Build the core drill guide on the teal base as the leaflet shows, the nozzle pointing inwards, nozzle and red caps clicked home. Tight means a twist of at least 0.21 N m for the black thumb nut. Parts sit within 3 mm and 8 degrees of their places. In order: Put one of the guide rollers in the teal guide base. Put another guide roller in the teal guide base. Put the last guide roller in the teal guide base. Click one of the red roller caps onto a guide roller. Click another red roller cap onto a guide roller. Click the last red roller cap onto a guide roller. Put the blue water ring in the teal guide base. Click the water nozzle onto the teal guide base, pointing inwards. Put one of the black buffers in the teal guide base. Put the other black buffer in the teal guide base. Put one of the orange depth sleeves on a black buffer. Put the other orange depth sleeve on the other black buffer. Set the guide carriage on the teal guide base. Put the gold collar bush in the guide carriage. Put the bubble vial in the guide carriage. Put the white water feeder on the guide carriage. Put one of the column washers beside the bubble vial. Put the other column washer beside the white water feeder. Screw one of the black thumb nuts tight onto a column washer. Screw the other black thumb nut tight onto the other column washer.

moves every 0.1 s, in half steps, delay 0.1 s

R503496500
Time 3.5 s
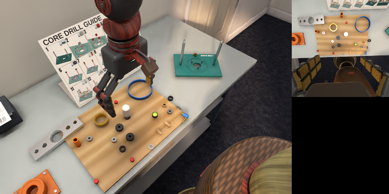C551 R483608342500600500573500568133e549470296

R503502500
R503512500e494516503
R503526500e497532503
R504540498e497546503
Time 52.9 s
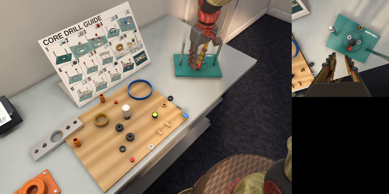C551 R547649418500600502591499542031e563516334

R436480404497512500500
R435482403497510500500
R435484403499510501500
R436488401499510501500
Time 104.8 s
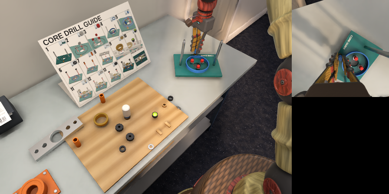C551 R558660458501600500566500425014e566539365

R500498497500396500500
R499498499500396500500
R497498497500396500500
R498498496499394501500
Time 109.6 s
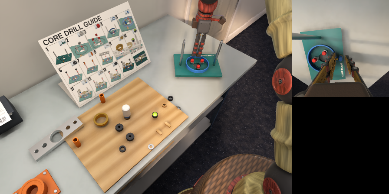C551 R558662458499600499508501600040e567540366

hold
hold
hold
R500474497
R500446494
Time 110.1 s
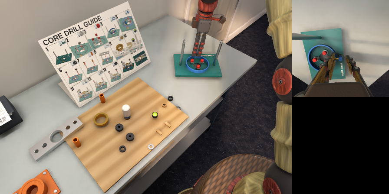C551 R558660458499600498509502600040e567540366

R494414489500502500500
R488398478500504500500
R476392464500506500500
R466398446500508500500
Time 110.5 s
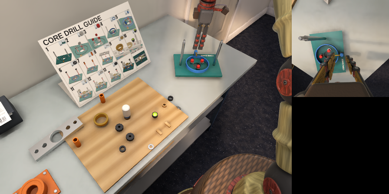C551 R556644456498600499510501599040e566530357

R454414429
R447426420499504499500
R441442411
R436454407
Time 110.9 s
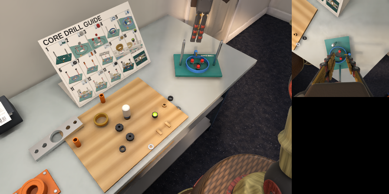C551 R545626439499600500514500599040e563517342

R435466403
R433474402
R433484399499498501500
R432490400500496500500
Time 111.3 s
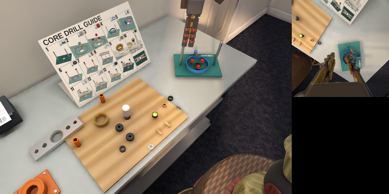C551 R532621420499600500514500599040e560509326

R432494400499494499500
R430498399497494500500
R432506397499494501500
R433508399499492501500
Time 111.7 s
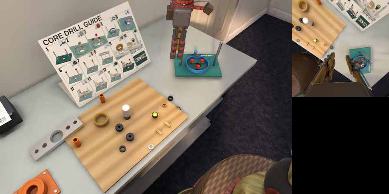C551 R520621402500600500511500599040e558505312

R433512402499490501500
R433516402499490501500
R433522402499490501500
R435522403499490501500
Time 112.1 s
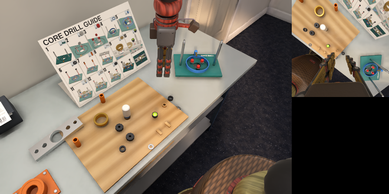C551 R506624382500600501504499600040e557503303

R436526404499488501500
R436532404497486500500
R436536407497486503500
R438540408497486503500
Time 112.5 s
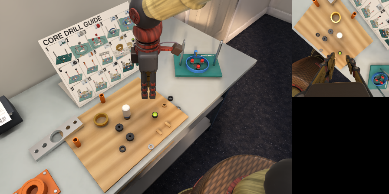C551 R491631359501600501495499600040e554503298

R439544410499488501500
R441550411499488501500
R444560417499486501500
R448568424497486503500
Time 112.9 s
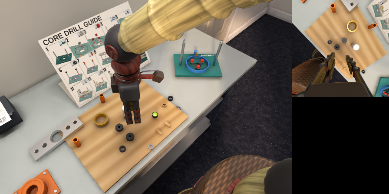C551 R479642341501600501486499599040e547505297

R459574439497486503500
R472576457497488503500
R487564476
R497548492
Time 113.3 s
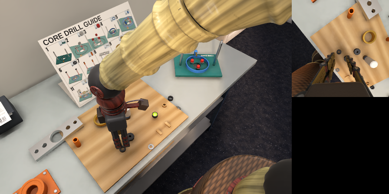C551 R472655332501600501478500598040e536510299

R501524499
hold
hold
hold
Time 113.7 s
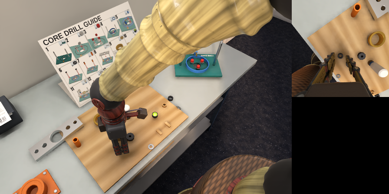C551 R472660331500600500478500598040e534511300

hold
hold
R503498503
R504498504
hold
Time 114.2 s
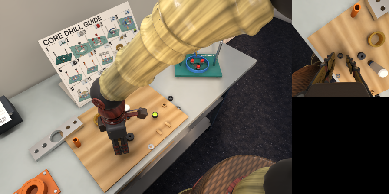C551 R472660332500600500478500598040e534511300

hold
hold
R503510497
R503524497501498499500
R504530498
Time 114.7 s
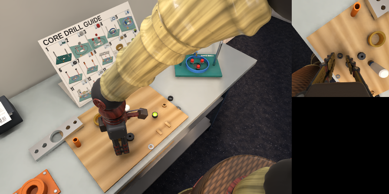C551 R472663332500600500478500598040e532512301

R503524500
R504514498
hold
hold
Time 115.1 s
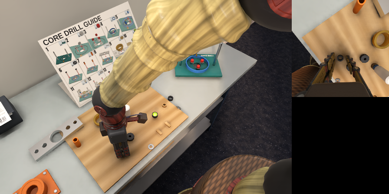C551 R472667331501600501477500597040e530514302

R503496500500500500473
hold
R501496501
hold
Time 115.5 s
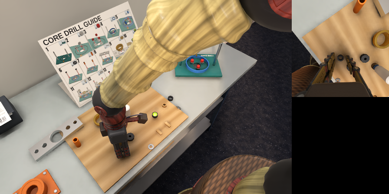C551 R472667332501600501477500597039e530514302

hold
hold
hold
hold
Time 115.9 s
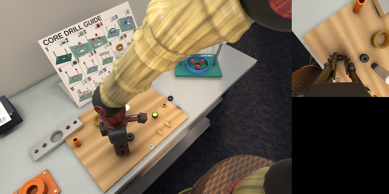C551 R472667332501600501477500597022e530514302

hold
hold
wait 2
R504476501
R507454507
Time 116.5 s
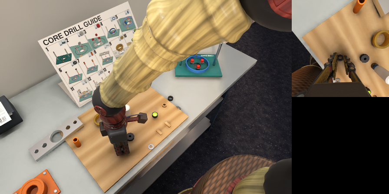C551 R472664332501600501477500597022e531513301

R518432528499504501500
R534428551500506500500
R545428572500506500500
R552438582
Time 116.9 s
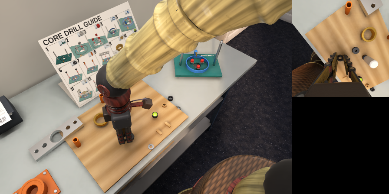C551 R478652341500600500480500598022e541508300

R554444586501504499500
R555448587501504499500
R556450589501506499500
R558452590
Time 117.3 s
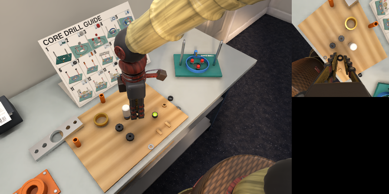C551 R488641359499600500483500599022e549506302

R557454592501504499500
R557456592501504499500
R558458593
R561462593503502497500
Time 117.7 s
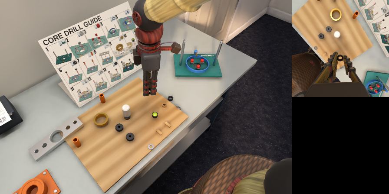C551 R499633378499600499485500599022e553505307

R559462594
R559464594
R559466594
R558468596
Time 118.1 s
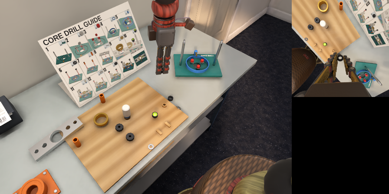C551 R511626397500600500486500599022e555506314

R558470596501498499500
R559472594
R559474594501498499500
R559476594501496499500
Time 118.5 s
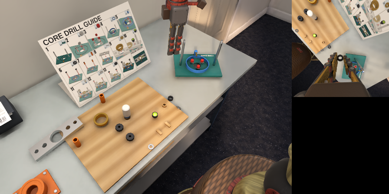C551 R525620420500600500484500599022e557510325

R558482596
R557490595503498500500
R551510581503502500500
R540526562503506500500
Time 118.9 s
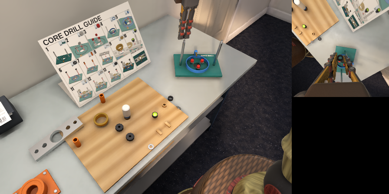C551 R535619437500600500483500599022e559516339

R522536535
R507534510
R498520496
hold
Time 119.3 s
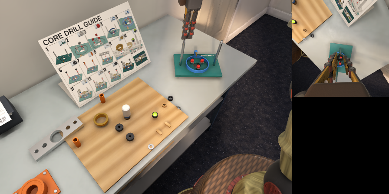C551 R537626441500600500485500599022e559520343

hold
hold
hold
hold
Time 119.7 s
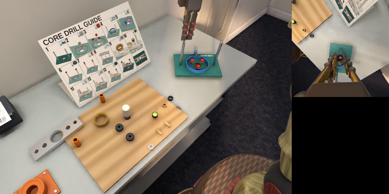C551 R537626441500600501485500599022e559520343

R498496496
R498496493
hold
hold
hold
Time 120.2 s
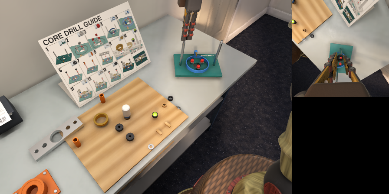C551 R537626441500600501485499599022e559519343

R499506499
R497516500
R499522499500500497500
R500522500
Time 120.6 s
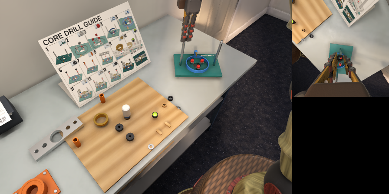C551 R537629441501600500485500599022e558521345

R500526497
R501532496
R500544497501500501500
R500558497
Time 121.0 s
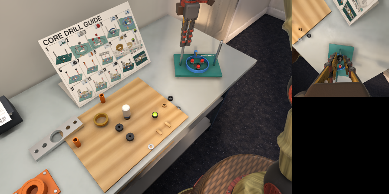C551 R537637441501600500485500599022e558523347

R500568497
R500570497
R500566497
R500564497
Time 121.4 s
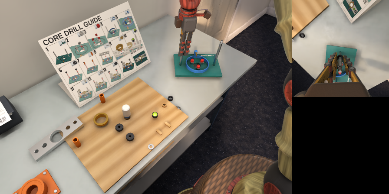C551 R537653441501600500485500599022e557528352

R500554497
R500538500
R500526497
R500516497500500500512
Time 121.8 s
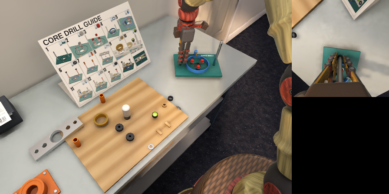C551 R537661441501600501485500599022e556532355

R500506497
hold
hold
hold
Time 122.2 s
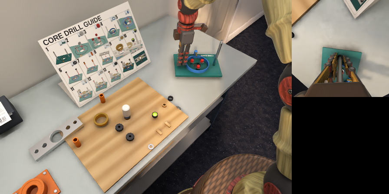C551 R537663441501600500485500599025e556533356

hold
hold
hold
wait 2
R500476497
